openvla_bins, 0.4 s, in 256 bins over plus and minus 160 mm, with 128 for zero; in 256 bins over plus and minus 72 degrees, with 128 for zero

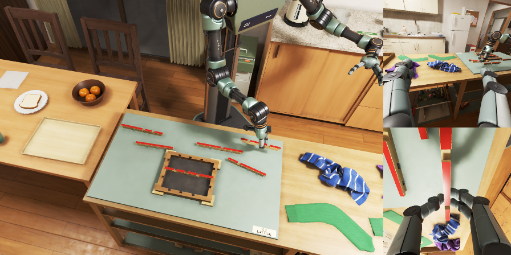R 353 81 1448, 26 64 72, 26 -77 59, 6, tips 0 -12 145, 12 11 147, -12 11 147. L 867 -251 1458, -45 77 -45, -89 -36 26, 126, tips 0 75 145, 12 -74 147, -12 -74 147. Base. Camera 1290, 0 -61 -80

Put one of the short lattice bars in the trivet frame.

61 150 100 128 152 158 0 128 128 127 128 127 127 128 127 128 128 128 128 128 128 128 255 128 128 128 128 128 128 128 128 128 128 128 128
